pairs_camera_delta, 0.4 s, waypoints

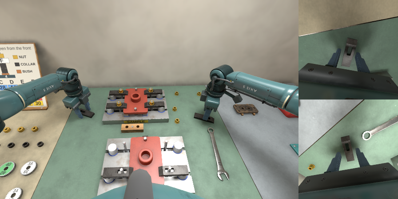R 260 62 669, 0 73 69, -35 64 -68, 46. L -315 60 709, 1 73 69, 36 -64 68, 46. Base. Camera 1406, 0 -72 -69

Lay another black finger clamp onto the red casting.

R: position x=+0 y=+0 z=+0 rotation rx=+0.4 ry=-0.3 rz=-0.4 | L: position x=+0 y=+0 z=+0 rotation rx=-0.2 ry=+0.2 rz=+0.4 grip=-31 | base forward=+0 left=+0 turn_left=+0.0
